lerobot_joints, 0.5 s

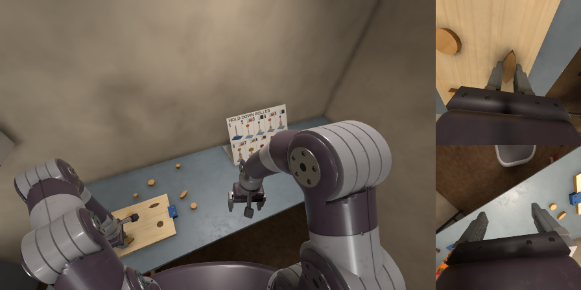R joints -15 4 22 124 0 30 15, 330 -116 248, 0 0 -100, 0 100 0, 94. L joints 40 42 34 103 6 1 65, 301 390 33, 1 0 -100, -94 -35 -1, 26. Torso joints 829. Base. Camera 25 -2 859, 72 -3 -69, -5 -100 0
{"right_j1.pos": -14.9, "right_j2.pos": 4.1, "right_j3.pos": 22.0, "right_j4.pos": 123.6, "right_j5.pos": 0.0, "right_j6.pos": 30.4, "right_j7.pos": 14.9, "right_grip.pos": 100, "left_j1.pos": 39.9, "left_j2.pos": 41.8, "left_j3.pos": 33.6, "left_j4.pos": 103.1, "left_j5.pos": 5.5, "left_j6.pos": 1.1, "left_j7.pos": 65.1, "left_grip.pos": 28, "t1.pos": 828.6, "forward.pos": 0.0, "left.pos": 0.0, "turn_left.pos": 0.0}

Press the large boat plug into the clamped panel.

{"right_j1.pos": -14.9, "right_j2.pos": 4.1, "right_j3.pos": 22.0, "right_j4.pos": 123.6, "right_j5.pos": 0.0, "right_j6.pos": 30.3, "right_j7.pos": 14.9, "right_grip.pos": 100, "left_j1.pos": 39.9, "left_j2.pos": 41.3, "left_j3.pos": 34.1, "left_j4.pos": 102.5, "left_j5.pos": 6.7, "left_j6.pos": 1.9, "left_j7.pos": 63.7, "left_grip.pos": 43, "t1.pos": 829.2, "forward.pos": 0.1, "left.pos": 0.1, "turn_left.pos": 0.0}
